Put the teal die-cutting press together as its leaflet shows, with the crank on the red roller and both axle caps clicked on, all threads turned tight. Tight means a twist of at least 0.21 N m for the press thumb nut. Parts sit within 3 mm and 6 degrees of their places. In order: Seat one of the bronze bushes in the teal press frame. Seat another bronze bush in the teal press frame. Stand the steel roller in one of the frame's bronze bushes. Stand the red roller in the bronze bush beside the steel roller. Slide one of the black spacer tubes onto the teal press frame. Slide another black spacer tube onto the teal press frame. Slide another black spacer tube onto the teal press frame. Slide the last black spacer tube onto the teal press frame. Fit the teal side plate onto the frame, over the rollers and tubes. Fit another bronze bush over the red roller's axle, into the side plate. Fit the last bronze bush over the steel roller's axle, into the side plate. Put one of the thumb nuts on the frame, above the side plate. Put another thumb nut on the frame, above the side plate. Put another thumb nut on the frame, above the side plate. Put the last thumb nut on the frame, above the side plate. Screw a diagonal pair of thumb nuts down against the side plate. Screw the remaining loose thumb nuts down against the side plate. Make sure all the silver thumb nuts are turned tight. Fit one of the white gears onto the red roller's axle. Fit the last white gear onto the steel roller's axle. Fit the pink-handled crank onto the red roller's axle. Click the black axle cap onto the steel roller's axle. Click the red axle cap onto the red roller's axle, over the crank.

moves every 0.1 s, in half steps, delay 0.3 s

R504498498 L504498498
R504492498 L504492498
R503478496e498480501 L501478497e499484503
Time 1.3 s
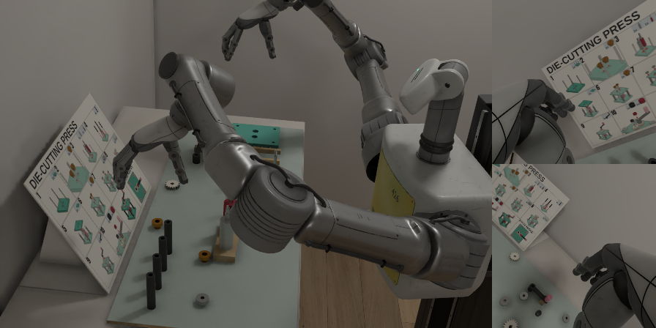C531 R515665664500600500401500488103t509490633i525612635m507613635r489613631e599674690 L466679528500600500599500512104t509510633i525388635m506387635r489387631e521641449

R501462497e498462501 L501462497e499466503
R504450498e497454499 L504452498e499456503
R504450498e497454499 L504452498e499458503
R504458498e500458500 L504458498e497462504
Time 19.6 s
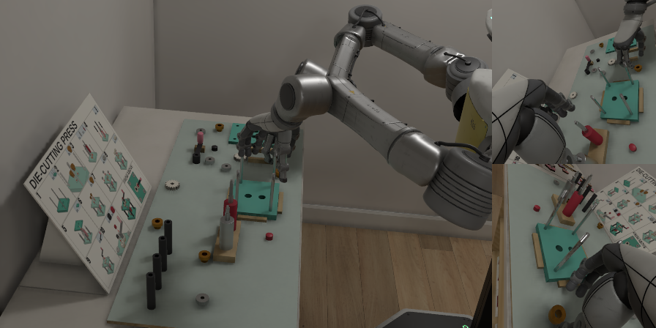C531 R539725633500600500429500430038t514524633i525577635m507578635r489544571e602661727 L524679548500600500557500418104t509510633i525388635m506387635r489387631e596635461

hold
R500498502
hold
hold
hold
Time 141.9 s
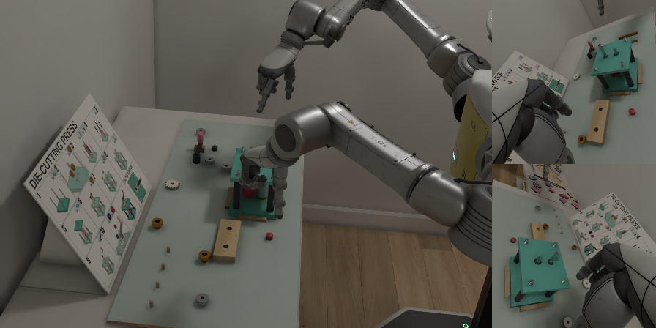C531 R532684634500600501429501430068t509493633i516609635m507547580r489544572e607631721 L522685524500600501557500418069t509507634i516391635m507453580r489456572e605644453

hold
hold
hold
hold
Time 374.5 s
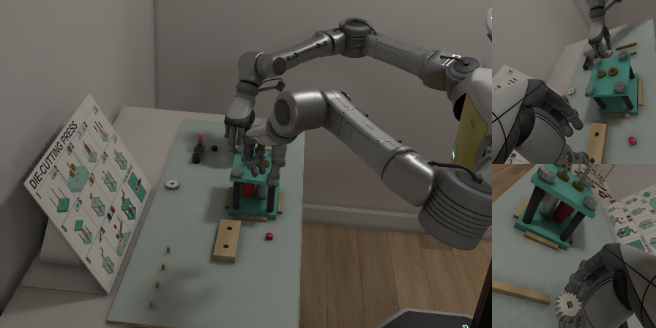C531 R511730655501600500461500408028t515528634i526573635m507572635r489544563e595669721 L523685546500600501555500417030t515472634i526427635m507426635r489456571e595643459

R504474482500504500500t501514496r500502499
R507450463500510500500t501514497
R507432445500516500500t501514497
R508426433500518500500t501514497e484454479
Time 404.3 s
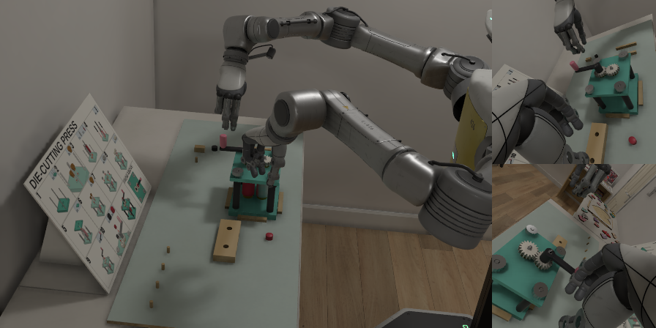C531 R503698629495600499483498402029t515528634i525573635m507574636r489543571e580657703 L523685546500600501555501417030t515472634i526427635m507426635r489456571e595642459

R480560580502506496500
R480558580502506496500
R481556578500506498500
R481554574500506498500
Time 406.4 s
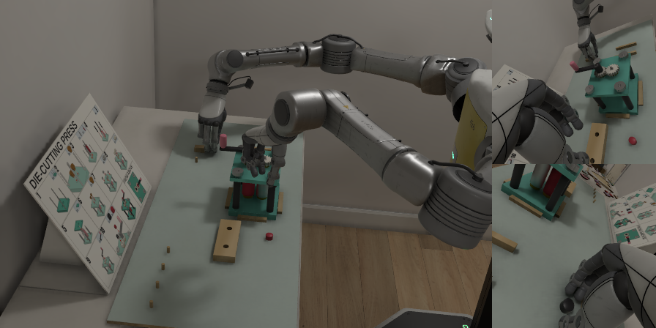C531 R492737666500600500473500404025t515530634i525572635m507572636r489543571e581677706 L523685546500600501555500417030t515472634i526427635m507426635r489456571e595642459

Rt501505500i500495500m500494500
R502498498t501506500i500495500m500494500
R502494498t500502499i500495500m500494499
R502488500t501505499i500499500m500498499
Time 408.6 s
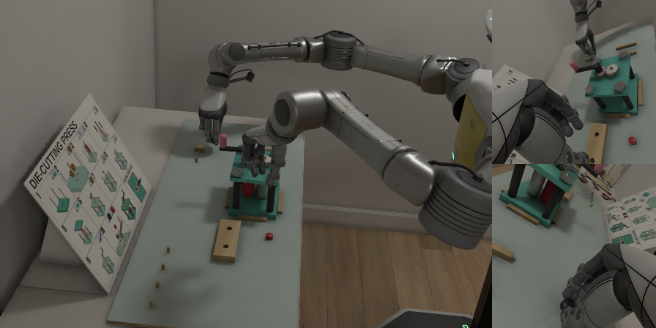C531 R492730666500600500473500404008t516538635i526565636m507559635r489547560e582674707 L523685546500600501555500417030t515472634i526427635m507426635r489456571e595642459

R534450438498500500500t500513496e505474512
R539442428t500513496
R541442424t500513496
R539440424498500498500t500513496m500497499
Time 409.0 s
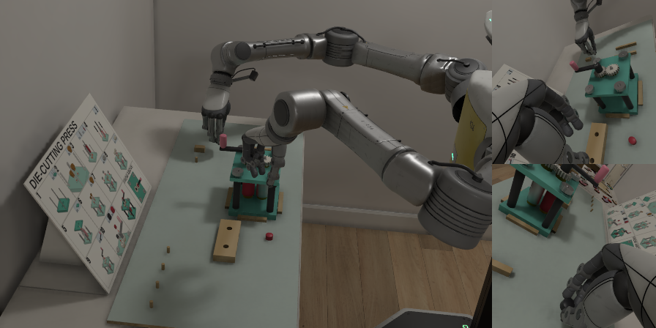C531 R496724658500600500473500404008t516538635i526565636m507559635r489547560e584670709 L523685546500600501555500417030t515472634i526427635m507426635r489456571e595642459

R539440424t500513496
R541442424t500513496e493470489
R543442424496498498500t500513495i498490496m500496498e491466485
R543442424t500513496e492464483
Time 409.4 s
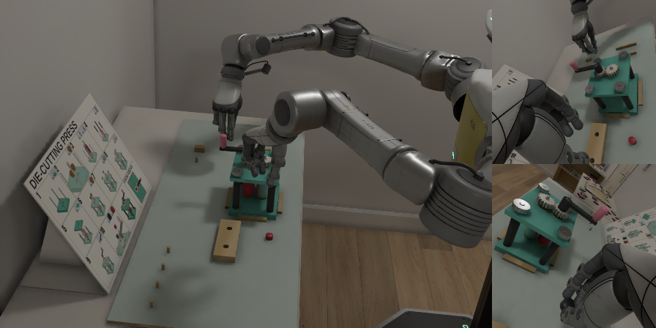C531 R505712642500600500473500404008t516538635i526565636m507560635r489547560e585663710 L523685546500600501555500417030t515472634i526427635m507426635r489456571e595642459

R543448422t500513496
R542454420t500513496
R544458417498500498500t500514496m500497499
R544464417t500514496i498491497
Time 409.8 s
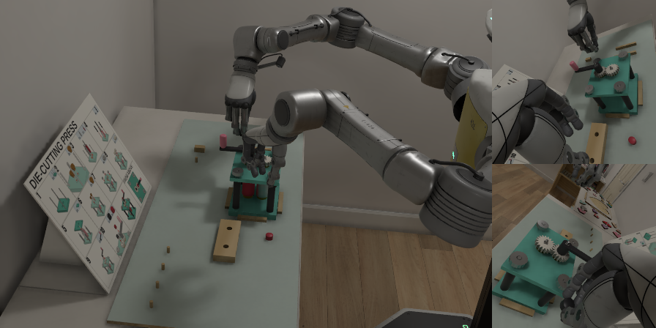C531 R513700625501600498474498403008t516537634i526564635m507559635r489547560e584655707 L523685546500600501555500417030t515472634i526427635m507426635r489456571e595642459

R543486422496500500500t500514496
R539512430t500513496e484500475
R524528457t500513496i498490497e489508485
R511534485t499513496e493516495
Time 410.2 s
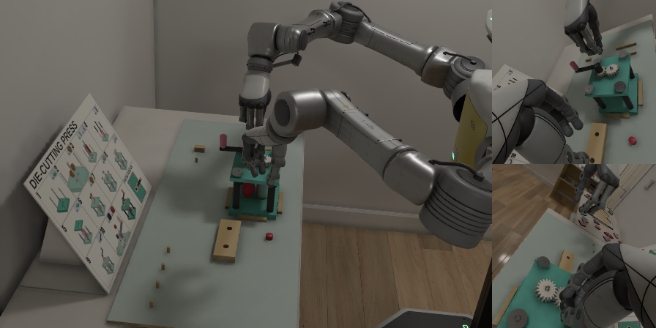C531 R522694607501600497474498404008t516537635i526564635m507560635r489547560e580651702 L523685545500600501555501417030t515472634i526427635m507426635r489456571e595642459

R504524502t499513496
Rt499513496
Rt499513496
Rt499513496
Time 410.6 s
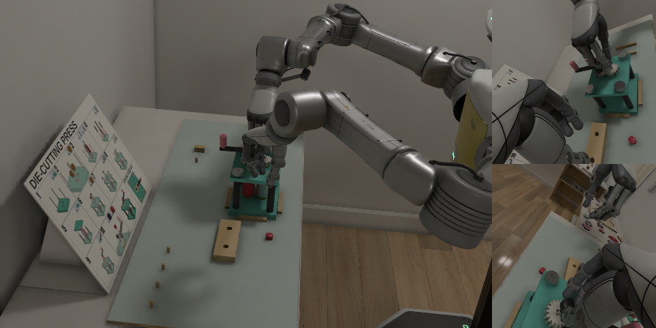C531 R525700601501600497474497404008t516537635i526564636m507560635r489547560e579652700 L523685545500600501555500417030t515472634i526427635m507426635r489456571e595642459

R502500502t499513496
R500504504498500500500t499513496
R502508504t499513496
R502512504498500502500t499513496i498490496
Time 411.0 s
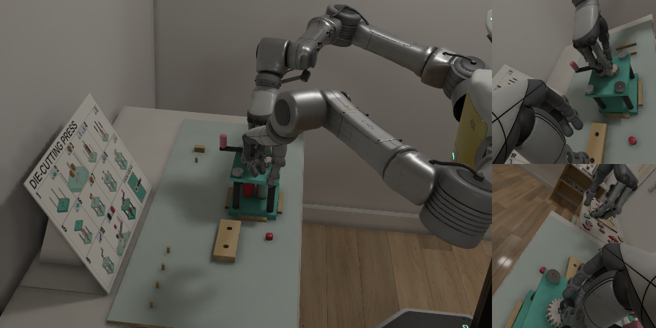C531 R525700601501600496474497404008t516537635i526564636m507560635r489547560e579653700 L523685545500600501555501417030t515472634i526427635m507426635r489456571e595642459

R502514502t499513496
Rt499513496
R502502500t499513496
Rt499513496
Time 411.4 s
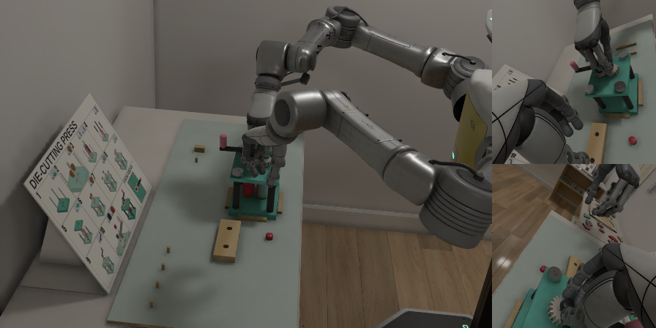C531 R525703601500600495474496404008t516537635i526564635m507560635r489547560e579654701 L523685545500600501555501417030t515472634i526427635m507426635r489456571e595642459

Rt499513496
Rt499516495i497489496m500495498
Rt501525490i497484494m499491496
R502500502t501528488i497483493m499490495
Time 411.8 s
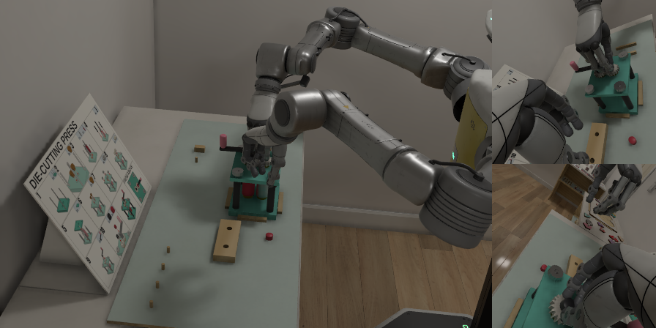C531 R525704601500600495474496404008t516537635i526564635m507560635r489547560e579655701 L523685545500600501555501417030t515472634i526427635m507426635r489456571e595642459

R502504502t501528488i497482493
R502506502t501527489
R502510502t501527489
R502514502t501527489i495481492
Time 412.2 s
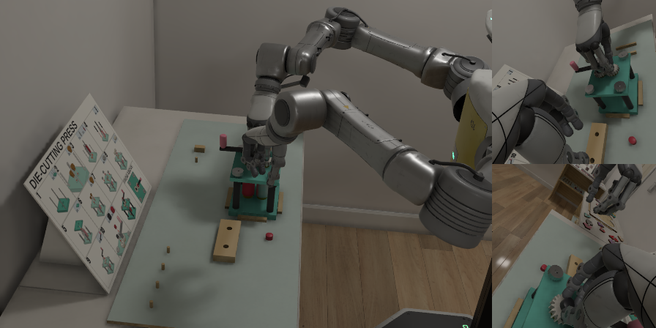C531 R525704601500600495474495404006t517539634i527564635m506558635r489547560e579655701 L523685545500600501555501417030t515472634i526427635m507426635r489456571e595642459

R504514502t501527489m500493497
Rt501527489
Rt501527489
Rt500527489
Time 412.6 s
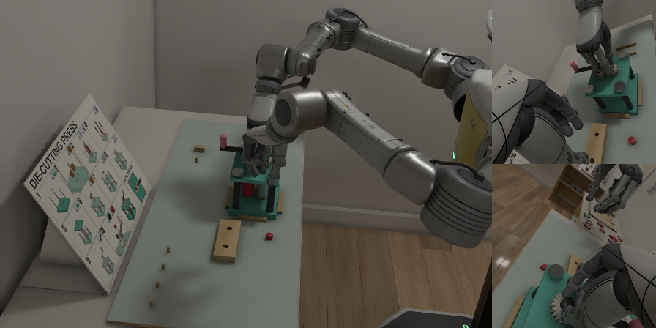C531 R525704601500600495474495404005t517539634i527564635m506557634r489547560e579656701 L523685546500600501555501417030t515472634i526427635m507426635r489456571e595642459

Rt500527489
Rt500527489
R502512500t500527489
R502506500t500527489m500494497
R502500500t500527489
R502494500t500527489i496480492
R504492502t500527489
R504492502t500527489
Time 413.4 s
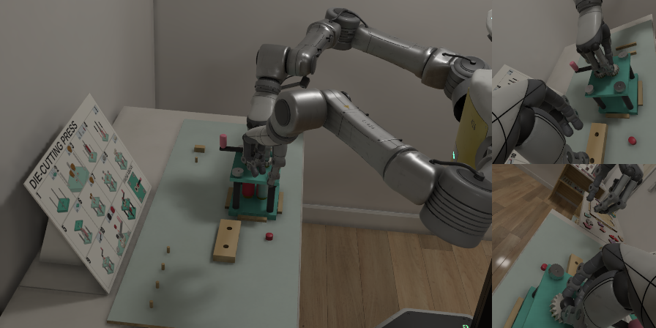C531 R525704601500600495474496404006t517539634i526564635m507557634r489547560e579655701 L523685546500600501555500417030t515472634i526427635m507426635r489456571e595642459

Rt500527489
Rt500527489i494480491
Rt500527489
Rt501529487i493479490m499493496 L504502502
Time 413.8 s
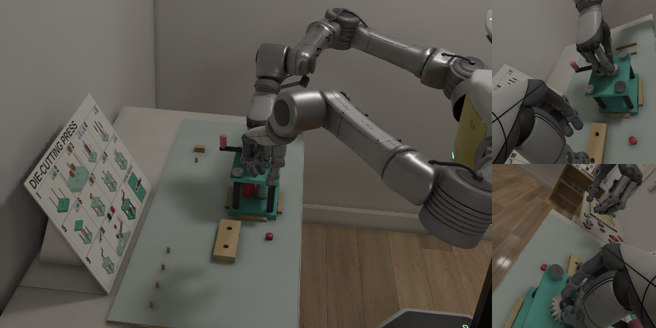C531 R525704601500600495474496404005t517539634i528564635m507557635r489547560e579655701 L523685545500600501555500417030t515472634i526427635m507426635r489456571e595642459

R502496500t501531486i493478490m499492496 L507522511
Rt501524490i496482493m500494497 L510546521
Rt500509498i503492498m500499500 L513570531
Rt500499500i505498500m501501500 L516586537500498500500
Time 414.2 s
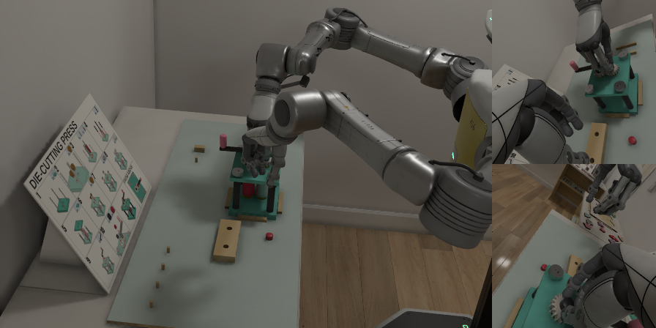C531 R525704601500600495474496404006t517539634i522566636m506557634r489547560e579655701 L523687546500600501555501417030t515472634i526427635m507426635r489456571e595643459

Ri502499500m500501500 L518592538
R504496502i501500499m500501499 L518594540
R504494502t500500499i501500499m500501499 L518594540
R504490504t500498499i500503499m500504499 L518590538e469550515
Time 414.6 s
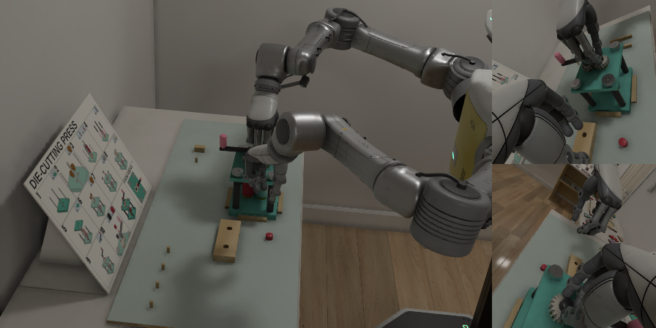C531 R525704601500600495474495404009t516536635i527566636m507558635r489547560e579655701 L526704553501600500556500417030t515472634i526427635m507426635r489456571e591649460

R505470510500502500500t499495499i499506500m500510500r500499503 L515574531e473540517
R506450522500506500500t500498500i499502500m500507501r500498505 L510552523500498502500
R511446553502516500500t499497500i499503500m500507501r500497507 L507528513
R518454583502524500500t499495501i499505500m500506501r500498506e550464556
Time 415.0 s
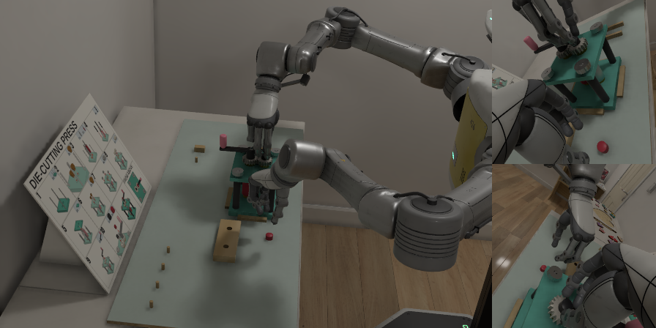C531 R525701602500600495473495404015t516534634i528568635m507563634r489547561e580654701 L528723561501600500556500417030t515472634i526427635m507426635r489456571e585659463

R520466601502528500500i499505500m500506500r500499505e563468566
R520476607502530500500i499502500r500500503e569478568
R520482609504530498500t500499500r500500502
R520482609504530498500
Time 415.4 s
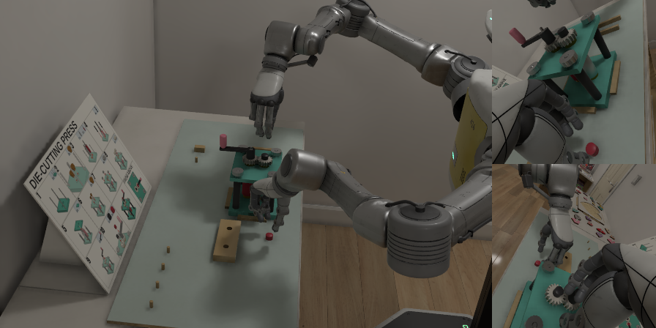C531 R528691617499600496459496409028t515529634i526574635m507572635r489544569e590646713 L529727562500600500557500418030t515472634i526427635m507426635r489456571e584662464

R518482607504530498500r500500501
R518482603504528498500
R516482587502524498500e559486532
R515486569502520500500
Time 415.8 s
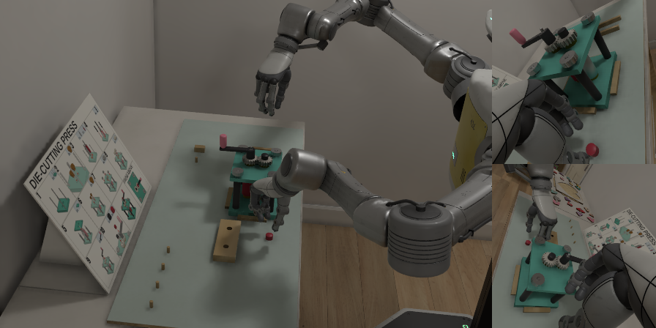C531 R532688641499600498439498421029t515528634i526574635m507574635r489544571e607643726 L529727563500600500557500418030t515472634i526427635m507426635r489456571e584662464

R508492537502512500500
R503496512
hold
hold
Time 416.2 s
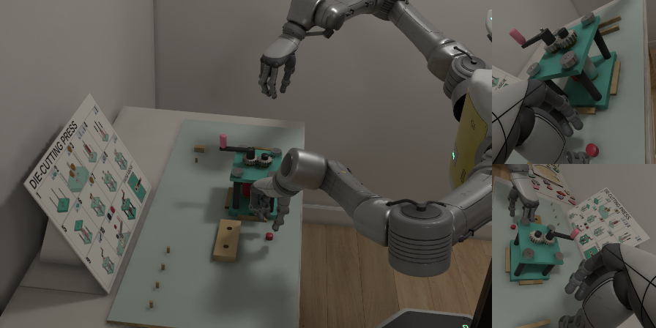C531 R534685655500600499428499430029t515528634i526574635m507574635r489544571e618641732 L529727563500600500557500418030t515472634i526427635m507426635r489456571e584662464

L502522500
L504546502
L502548500
L502534500t500497500m500501501
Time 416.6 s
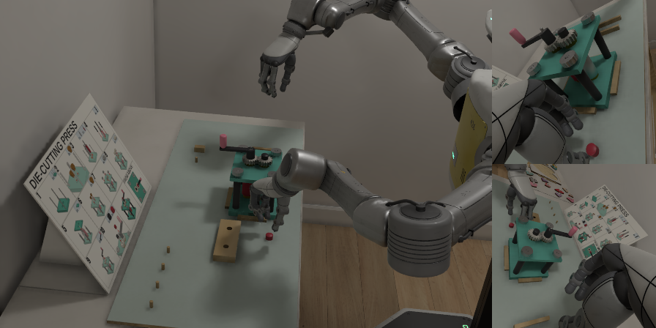C531 R534685655500600499428500430029t515528634i526574635m507574635r489544571e618641732 L529729563500600500557500418030t515472634i526427635m507426635r489456571e584663464

L502518500t501494500i500504501m500504501
Li500504500m500505500
Lt501494500i500505500m500506500
Lt501494500i500506500m500506500
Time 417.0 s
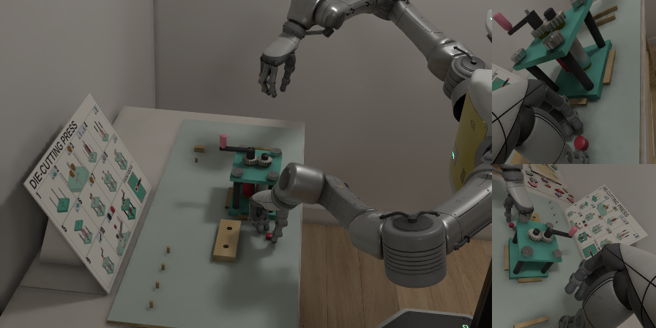C531 R534685655500600500428500430029t515528634i526574635m507574635r489544571e618641732 L529737563500600500557500418027t515471635i526427635m507427636r489456571e583668464

L502502500t501494500m500505500
Lt501492499i500505500m500506499
L502498500t502491499i500506500m500506500
L500494500t502491499i500506500m500505500
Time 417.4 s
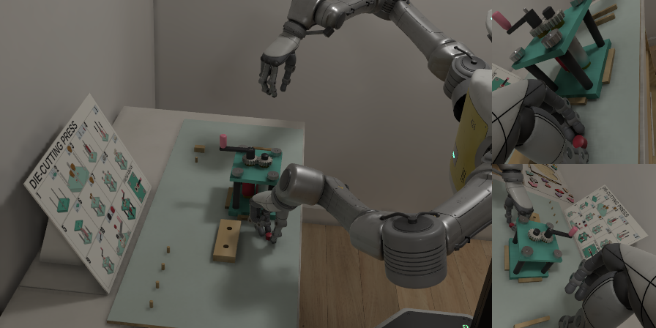C531 R534685655500600500428500430029t515528634i526574635m507574635r489544571e618641732 L529736563500600500557500418017t515467635i526434636m507435636r489456571e583668464

L500484500t501495499i499502499m500501499
L502476500t501491497i498504498m500504497r500500499
L504472500t502486495i498506497m500506496r500500497
L502472502t502484495i499508497
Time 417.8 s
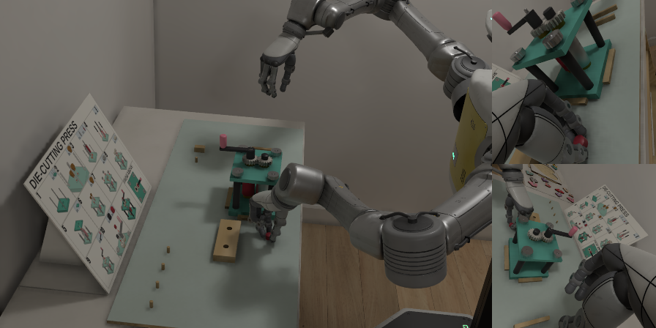C531 R534685655500600499428500430029t515528634i526574635m507574635r489544571e618641732 L529735563500600500557500418011t516465636i526437637m507438636r489456571e583667464

L502482502t501485495r500500497
Lt501486495r500500497
Lt501486495m499506497r500500497
Lt501486495r500500497
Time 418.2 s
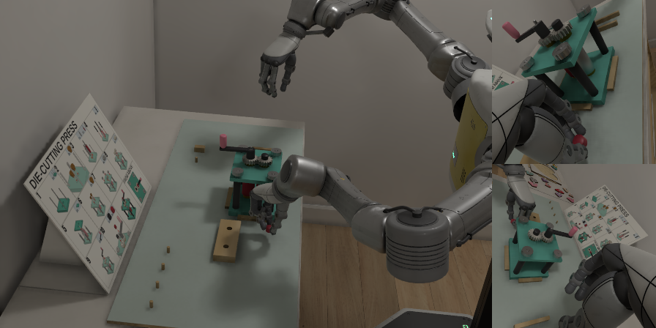C531 R534685655500600499428500430029t515528634i526574635m507574635r489544571e618641732 L529730563500600500557500418010t516463635i526437636m507438635r489456568e583665464

L502494500t501486496r500499497
L499472510t501486496r500499497
L494448521t501486496r500499497
L491428529t501486496r500499498
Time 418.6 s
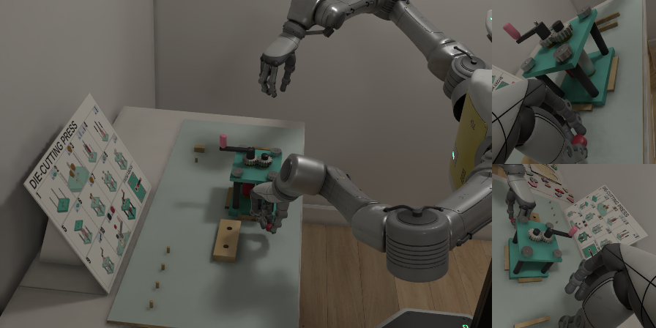C531 R534685655500600499428500430029t515528634i526574635m507574635r489544571e618641732 L529730563500600500557500418009t516463634i527437636m506439635r489456564e583664464

L491418533t501486496
L490414537t501486496r500498499e475452537
L488416543t501486496i498508497
L483426556t501486496
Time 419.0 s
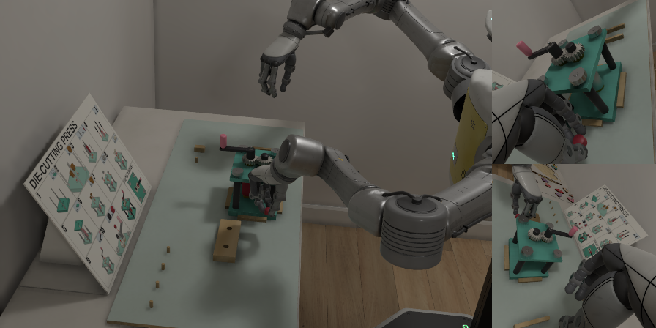C531 R534685655500600500428500430029t515528634i526574635m507574635r489544571e618641732 L527717568500600500557500418009t516463635i527437636m506439635r489455561e580658468

L480438566t501486496
L477448575t501486496
L477452577t501486496m500505498
L477460579t501486496
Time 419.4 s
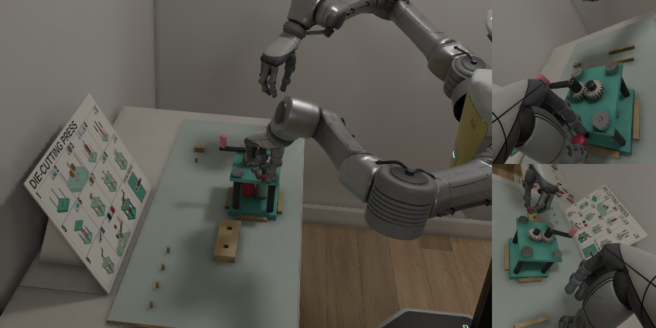C531 R534685655500600500428500430029t515528634i526574635m507574635r489544571e618641732 L523701580500600500557500418009t516463635i526437635m506439635r489453560e574650478

L477470577502502502500t501486496e463488574
L483490558t501486496
L491506533t501486496
L497508510t501486496
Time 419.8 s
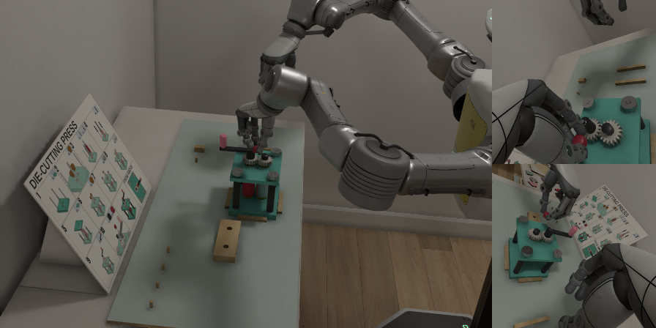C531 R534685656500600500428500430029t515528634i526574635m507574635r489544571e618641732 L518693597501600500556500417009t516463635i526437635m507439635r489453560e565646493

Lt501486496
Lt501486496
L502500498t501486496
Lt501486496
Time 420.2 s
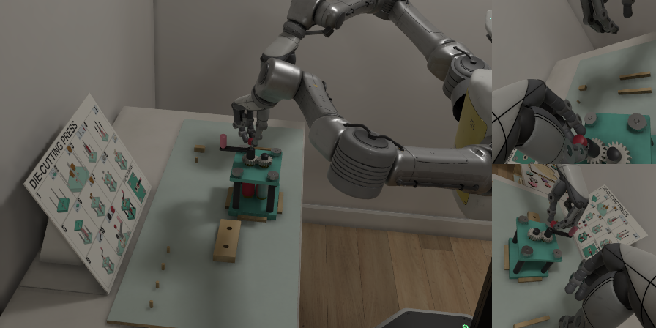C531 R534685656500600499428500430029t515528634i526574635m507574635r489544571e618641732 L516694601500600501556501417009t516463635i526437635m507439635r489453560e563647497

Lt501486496
Lt501486496
L502498496t501486496
Lt501486496
Lt500486496
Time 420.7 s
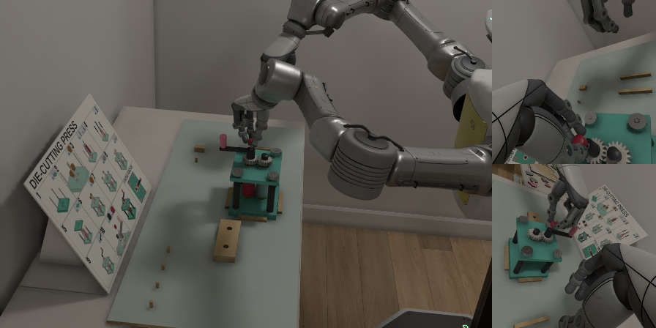C531 R534685656500600499428500430029t515528634i526574635m507574635r489544571e618641732 L516694601500600501556501417009t516463635i526437635m507439635r489453560e563647497

Lt500486496
Lt500486496
L502500500502498500500t500486496
L502504500506498499500t500486495
L502506500506500499500t500486495
L502506498t500486496
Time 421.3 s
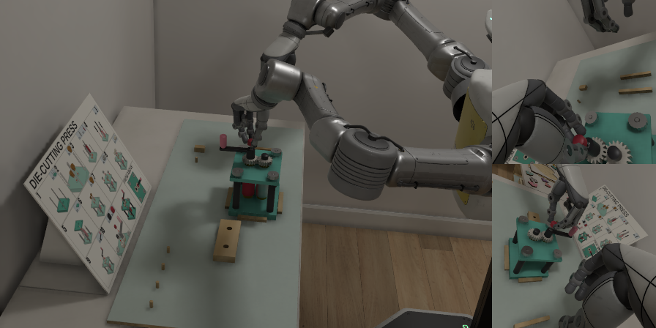C531 R534685656500600499428500430029t515528634i526574635m507574635r489544571e618641732 L516694601500600501556501417009t516463635i526437635m507439635r489453560e563647496

L502508498t500486496
L502510498t500486496
L502508500t500486496
Lt500486496
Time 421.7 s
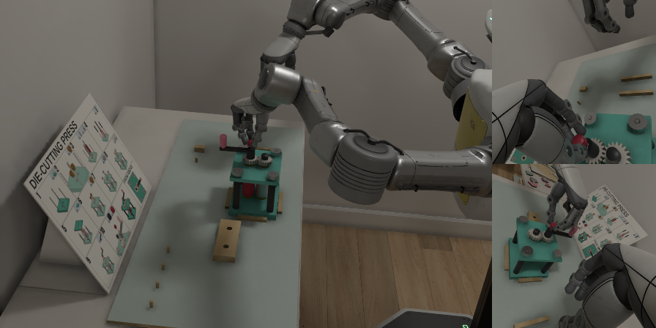C531 R534685656500600499428500430029t515528634i526574635m507574635r489544571e618641732 L516696601500600504556503417009t516463635i526437635m507439635r489453560e563649495

Lt500486496
Lt500486496
Lt500486496
Lt500486496
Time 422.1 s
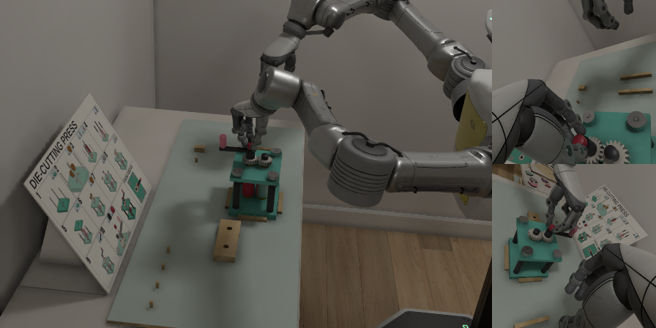C531 R534685656500600499428500430029t515528634i526574635m507574635r489544571e618641732 L516697602500600504556503417009t516463635i526437635m507439635r489453560e563650496

Lt500483494i497510496m500507497
Lt502474490i497514495m499511495r500501501
L504500498t502471488i497515494m499512494r500501500
L504502498t502471488
L502506498t502472488i496516493
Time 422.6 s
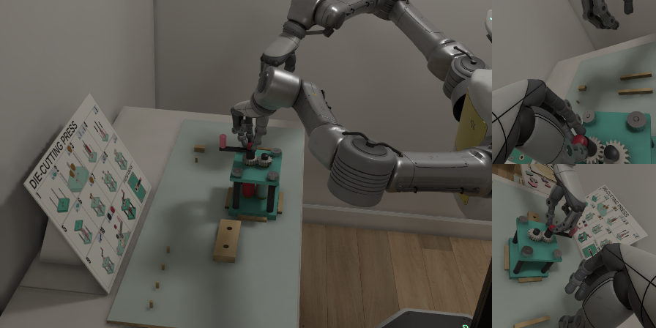C531 R534685656500600499428500430029t515528634i526574635m507574635r489544571e618641732 L516697602500600504556503417009t516463635i526437635m507439635r489453560e563650495

L502510498t502473489
L502514500t502473489r500499500
L502514498t501473489
L502514498500500498500t501473489
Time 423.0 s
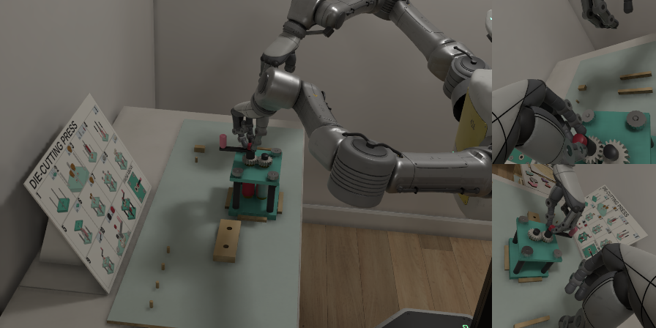C531 R534685656500600499428500430029t515528634i526574635m507574635r489544571e618641732 L516698601500600504556503418007t517462634i527437635m506440634r489454560e563651495

Lt501472489m500510496
Lt501472489
Lt501472489
Lt501472489
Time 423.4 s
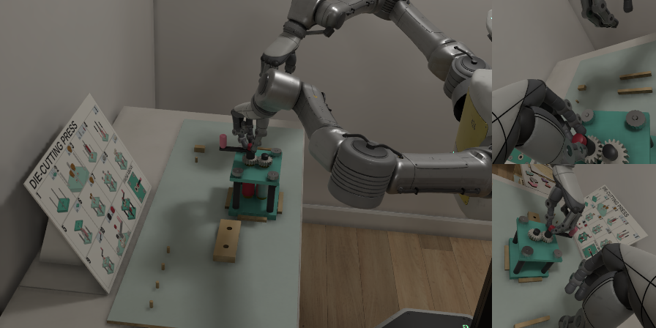C531 R534685656500600499428500430029t515528634i526574635m507574635r489544571e618641732 L516698601500600504556504418007t516462634i527438635m506440634r489453560e563651495

L502510498t501472489
L502504498t501472489
L502498498t501472488
L502494500t501472488
L502492500t501472489i496517493
Lt501472489
Lt501473489
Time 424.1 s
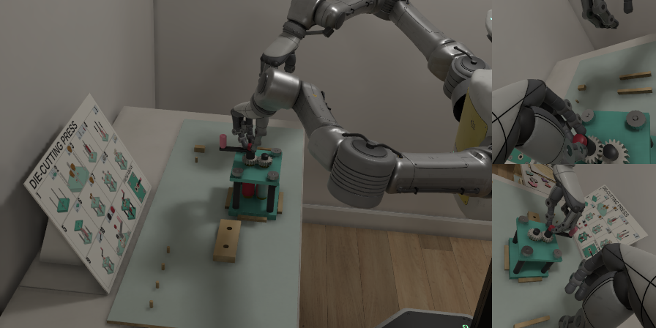C531 R534685656500600499428500430029t515528634i526574635m507574635r489544571e618641732 L516698601501600504556503418007t516462634i527437635m507440635r489453560e563651495

Lt501473489
Lt501473489
Lt501473489
Lt501473489
L502496498t500479492i496513495m500508496
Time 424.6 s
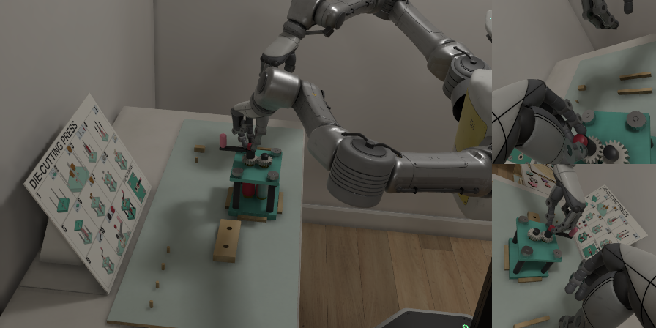C531 R534685656500600499428500430029t515528634i526574635m507574635r489544571e618641732 L516698602501600504556503417007t516462634i527438635m507440635r489453560e563650496

Lt500493498i498504499m500503499
Lt500501500i500499500m499500500
Lm500499500
hold
Lt500500499i500499500m500499500
Lt500502499i500497499m500497499
Lt499506499i500494499m500492499r500501503
